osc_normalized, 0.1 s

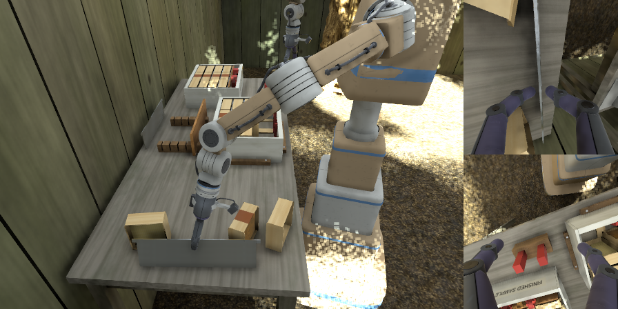R 339 -313 236, 0 0 -100, 16 99 0, 111, tips 0 -64 146, 0 64 146. L 414 642 79, 16 35 -92, -27 91 30, 14, tips 0 15 146, 0 -15 147. Base. Camera 131 1085 728, 29 -76 -58, -95 -32 -4

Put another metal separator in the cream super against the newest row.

[0.000, 0.000, 0.000, 0.000, 0.000, 0.000, -0.76, 0.000, 0.000, 0.000, 0.000, 0.000, 0.000, 0.000, 0.000, 0.000, 0.000, 0.000, 0.000, 0.92, 0.000, -0.007, 0.000, 0.000, 0.006, 0.000, 0.000, 0.000, 0.000]
